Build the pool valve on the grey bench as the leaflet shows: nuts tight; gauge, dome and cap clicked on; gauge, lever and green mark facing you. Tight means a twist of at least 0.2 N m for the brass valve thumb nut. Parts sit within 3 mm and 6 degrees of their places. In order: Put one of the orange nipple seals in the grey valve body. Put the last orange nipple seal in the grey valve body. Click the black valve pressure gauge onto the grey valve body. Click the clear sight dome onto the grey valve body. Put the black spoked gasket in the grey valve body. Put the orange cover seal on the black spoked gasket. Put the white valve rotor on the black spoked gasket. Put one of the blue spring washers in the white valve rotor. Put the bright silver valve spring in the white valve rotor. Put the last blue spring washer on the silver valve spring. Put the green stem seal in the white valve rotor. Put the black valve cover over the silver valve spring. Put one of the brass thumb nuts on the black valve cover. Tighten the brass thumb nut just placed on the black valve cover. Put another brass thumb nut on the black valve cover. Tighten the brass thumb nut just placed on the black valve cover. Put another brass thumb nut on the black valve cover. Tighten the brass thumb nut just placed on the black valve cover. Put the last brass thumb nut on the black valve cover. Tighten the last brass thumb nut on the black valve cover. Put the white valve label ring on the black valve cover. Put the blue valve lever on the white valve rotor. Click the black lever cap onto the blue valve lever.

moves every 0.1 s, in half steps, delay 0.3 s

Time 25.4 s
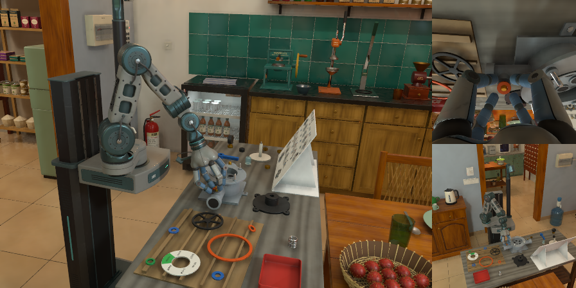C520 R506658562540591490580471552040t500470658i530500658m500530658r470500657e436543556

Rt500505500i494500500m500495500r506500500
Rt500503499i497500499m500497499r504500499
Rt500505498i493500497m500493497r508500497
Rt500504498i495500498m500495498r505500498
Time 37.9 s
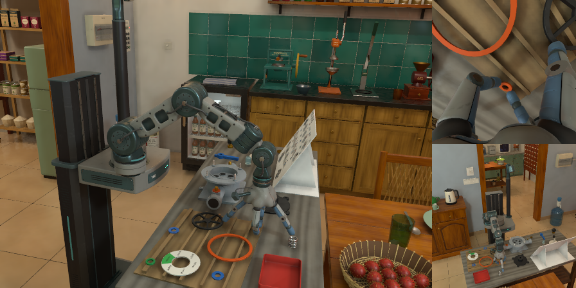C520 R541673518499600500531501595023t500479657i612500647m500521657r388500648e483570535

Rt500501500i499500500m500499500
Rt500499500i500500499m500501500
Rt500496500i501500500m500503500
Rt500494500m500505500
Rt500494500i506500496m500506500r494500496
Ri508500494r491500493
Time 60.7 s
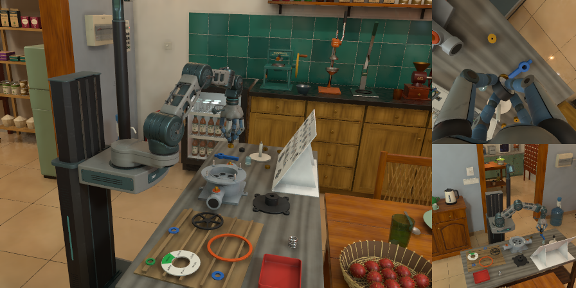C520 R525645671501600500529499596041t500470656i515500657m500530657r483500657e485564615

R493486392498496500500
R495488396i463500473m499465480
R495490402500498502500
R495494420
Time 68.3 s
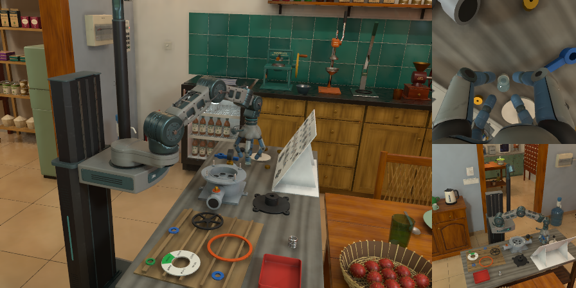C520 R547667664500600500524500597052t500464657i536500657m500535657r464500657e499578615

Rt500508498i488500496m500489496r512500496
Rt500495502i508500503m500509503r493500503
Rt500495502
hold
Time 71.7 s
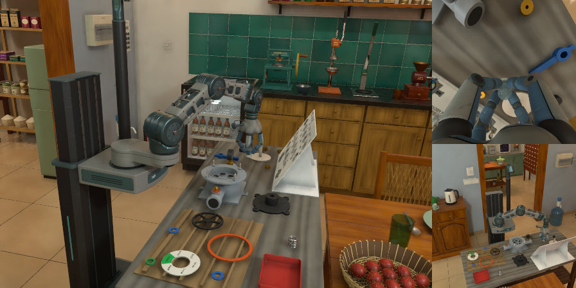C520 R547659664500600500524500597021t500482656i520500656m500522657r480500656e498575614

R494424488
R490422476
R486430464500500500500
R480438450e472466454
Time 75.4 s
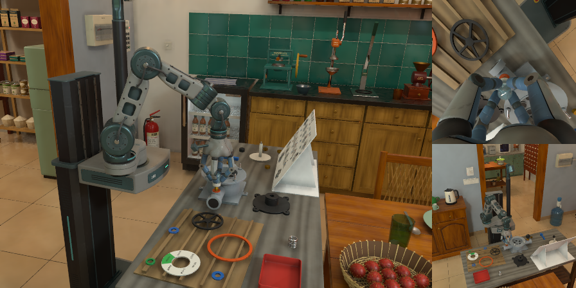C520 R507649562500600500524500597021t500482656i520500656m500522657r480500656e446545553

R500526500i468501479r533501478
R500520500i468501479r533501478
Rt500523486i467500478m500466478
hold
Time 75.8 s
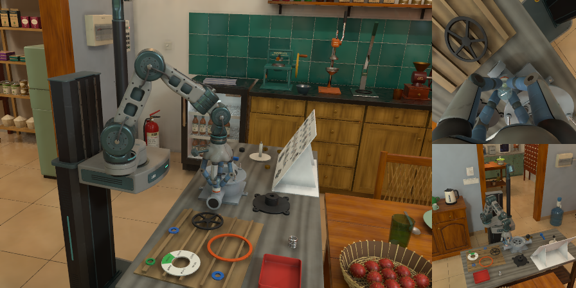C520 R507654562500600500524500597021t500482656i520500656m500522657r481500656e449546553

hold
R500510500
R500502500
R500498500
R500492500
hold
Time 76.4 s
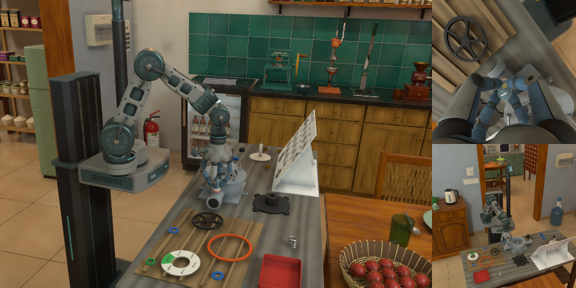C520 R507654562500600501524499597021t500482656i520500656m500522657r481500656e449546553

hold
R502496500t500517491i474500485m500473485r526500485
R502498500t500506497i491500496m500490496r509500496
Rt500499500i501500500m500501500r499500500
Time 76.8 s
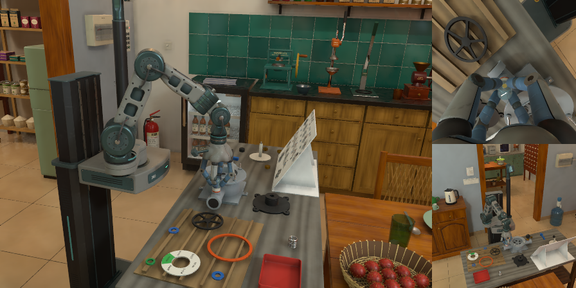C520 R507654562500600500524500597021t500482656i520500656m500522657r480500656e449546553

Rt500497500i503500500m500503500r497500500
Rt500495500i505500500m500505500r495500500
Rt500488500i510500500m500510500r489500500
Rt500489500i511500500m500508500r491500500
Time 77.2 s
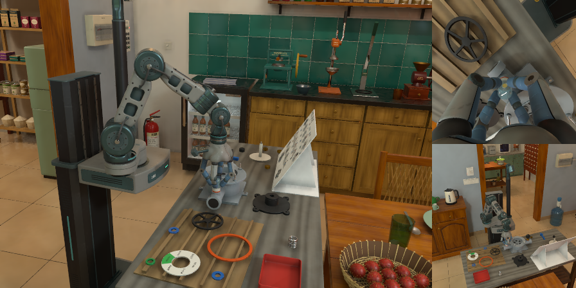C520 R507653562500600500524500597024t500481657i522500657m500524657r479500657e449546553

Ri506500500m500504500
Rt500498500r498500500
R498492500i499500500
R498478500
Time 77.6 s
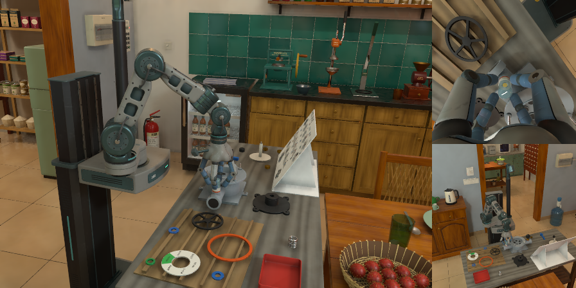C520 R507653562500600500524500597044t500469657i532500657m500532657r470500657e449546553

R500466500
R500460500
R500470500
R500486500
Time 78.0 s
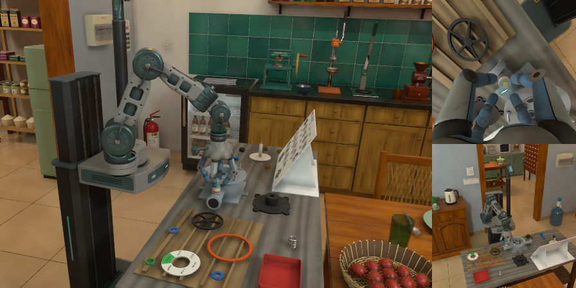C520 R507650562500600500524500597044t500469657i532500657m500532657r469500657e448545553

hold
hold
hold
Rt500499501i500500501r499500501
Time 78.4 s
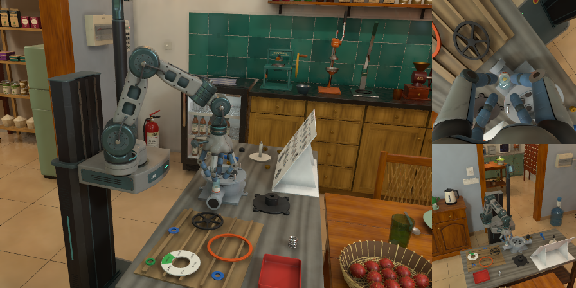C520 R507645562500600500524500597044t500469657i532500657m500532657r469500657e445544553

Rt500491503i514500504m500509503r488500503
Rt500471506i542500505m500529506r463500506
Rt500452503i573500493m500549503r433500497
Rt500450498i578500479m500552498r428500486
Rt500464494m500539494r440500477
Ri528500483m500521495
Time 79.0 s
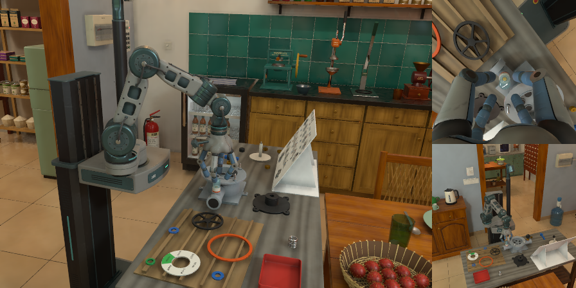C520 R507645562500600500524500597062t500459660i544500661m500540660r458500660e445544553

Rt500494498i512500490r482500486
Rr492500493
R500498498t500506500m500495500
R496494488t500512500m500488500
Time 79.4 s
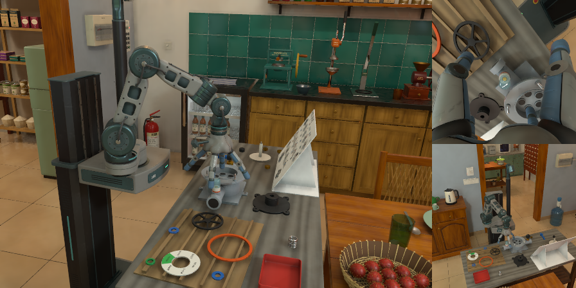C520 R507645562500600500524500597160t500408658i619500643m500591658r384500645e445544553

R492490474t500512500
R486482448t500511500m500490500
R481476428500502500500t500511500m500490500
R479480420t500511500m500489500
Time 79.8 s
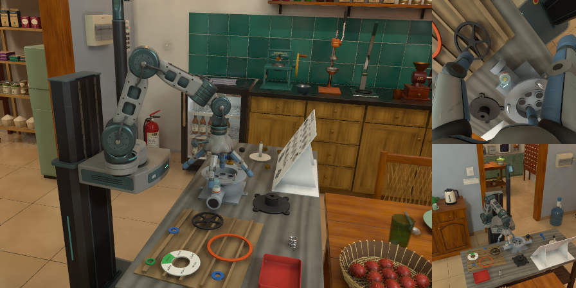C520 R507645561500600500524500597160t500410658i624500638m500591658r376500638e444544552

R479492422498504500500t500511500m500490500
R483504432498504500500t500511500m500490500
R485516442t500511500m500490500
R486532450500504500500t500511500m500490500
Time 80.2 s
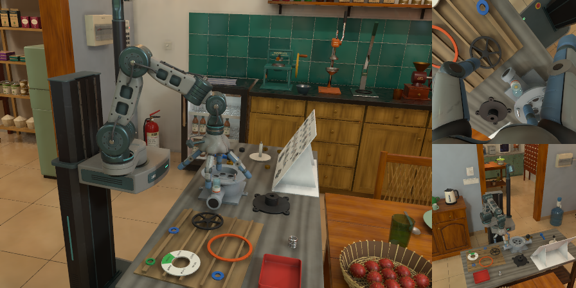C520 R503641547500600501525499597130t500427658i624500638m500576658r376500638e439543549

R488548458t500512500m500490500
R492560470498502500500t500512500m500489500
R494566480498502500500t500512500m500489500
R498562490t500512500m500488500
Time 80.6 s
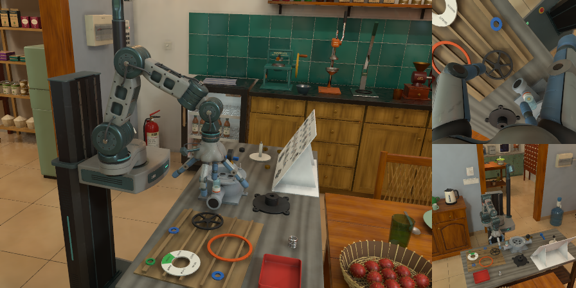C520 R499644534500600500527500596105t500440658i624500638m500564658r376500638e438544546

R498552496t500513500m500488500e524520492
R500536500t500513500m500487500
R498522500t500513499m500487499
R500510500t500513499m500486499
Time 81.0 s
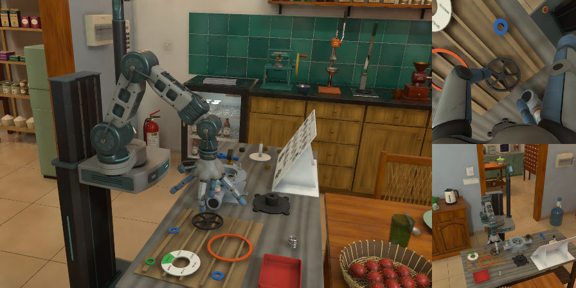C520 R498657529500600500529500596078t500455658i624500638m500552658r376500638e444547543

R500502500500502500500t500506500m500487500
Rt500504500m500488500
Rt500502500m500496499
Rt500512496i498500502m500486494r504500504
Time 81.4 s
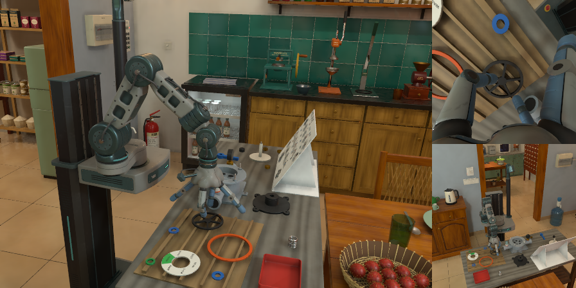C520 R498663529500600500529500596051t500469657i624500638m500539658r376500638e447549542

Rt500503499i499500500m500494498r501500501
Rt500510495i497500502m500481492r505500504
Rt500498501i501500499m500502501r499500499
Rt500507497i498500501m500491496r501500501
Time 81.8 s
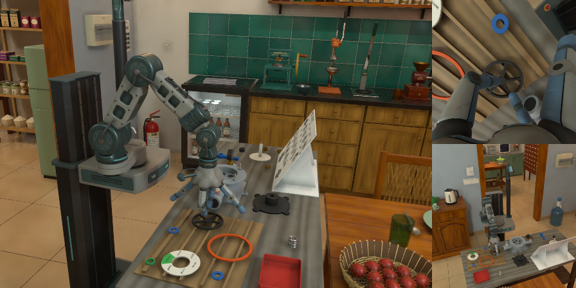C520 R498663529500600500530500596031t500477657i624500638m500527656r376500638e447549542

R500506500t500497502i501500499m500504503r497500498
R500518500t500504498i495500504m500492497r504500503
R498530500500502500500t500492504i502500498m500508505r498500498
R498536500m500508504
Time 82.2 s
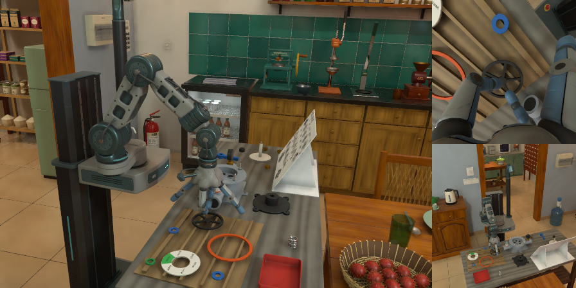C520 R498663529500600500529500596016t500482655i623500639m500517653r378500640e446549542

R500534500500502498500
R500524500
R498512500
R500504500
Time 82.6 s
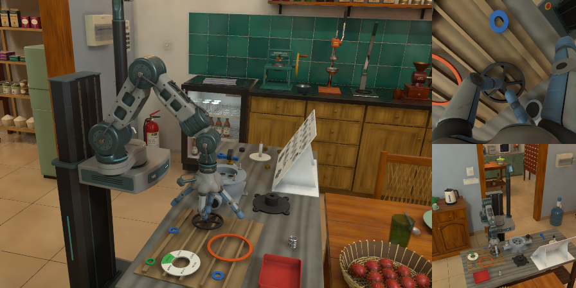C520 R498668529500600500530500595021t500479657i622500639m500519655r378500640e450551541

hold
R500500500
hold
hold
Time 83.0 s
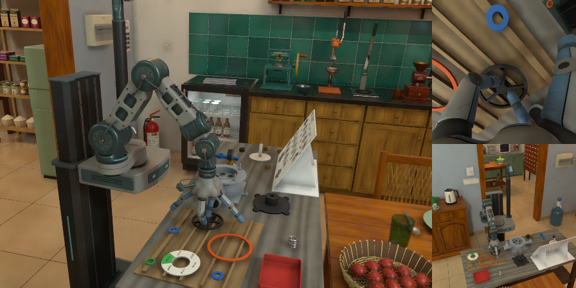C520 R498672529500600500531500595028t500477658i624500638m500523657r376500638e452552541

hold
Rt500505500m500496500
hold
Rt500506500m500496500
Rt500506499m500496500
Rt500506499m500496500
Rt500503499m500497499
